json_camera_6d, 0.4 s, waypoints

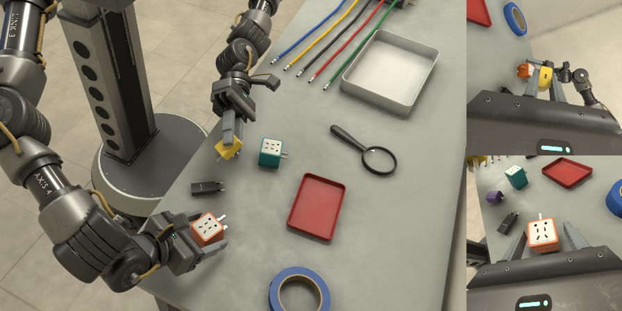R -50 149 775, 63 -9 77, 65 61 -45, 74. L -2 -25 775, -5 90 -43, -50 -39 -77, 20. Camera 740, 3 -62 -78
{"right": {"position": [-0.050, 0.149, 0.775], "rotation": [0.435, -0.786, -0.440, 0.647, 0.612, -0.455], "gripper": 0.074}, "left": {"position": [-0.002, -0.025, 0.775], "rotation": [0.865, -0.178, -0.468, -0.499, -0.392, -0.773], "gripper": 0.020}}

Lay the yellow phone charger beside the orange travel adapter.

{"right": {"position": [-0.085, 0.130, 0.717], "rotation": [0.437, -0.784, -0.441, 0.642, 0.615, -0.458], "gripper": 0.074}, "left": {"position": [-0.011, -0.015, 0.786], "rotation": [0.937, -0.129, -0.325, -0.347, -0.448, -0.824], "gripper": 0.000}}
